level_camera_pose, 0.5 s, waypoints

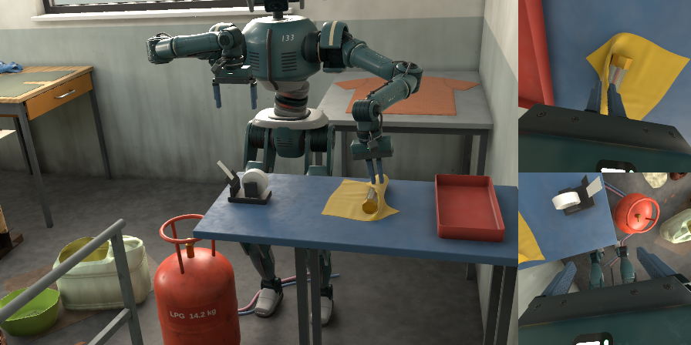R -108 502 1690, 0 100 0, -95 0 33, 110. L 294 679 1445, 16 99 -5, -94 17 30, 12. Base. Camera 769, -3 40 92, 100 7 0
R473625673500600500405500533110 L574670611516599495406517530012 B500500500

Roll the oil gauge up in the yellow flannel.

L578671601500600500405500531012
